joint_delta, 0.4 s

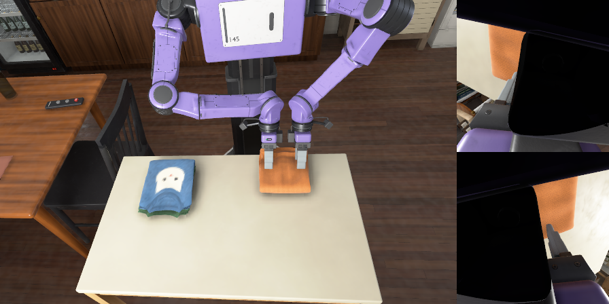R joints 57 15 81 104 -114 -105 45, 390 28 37, 38 -4 -92, 92 -9 38, 55. L joints 110 15 26 124 -132 -49 53, 399 138 37, 38 -3 -92, -92 9 -38, 55. Torso joints 796. Base. Camera 1061 -52 894, -65 -6 -76, 2 100 -9

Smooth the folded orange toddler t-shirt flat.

R499499496506501494510501 L498502501508497490509501 B500500500
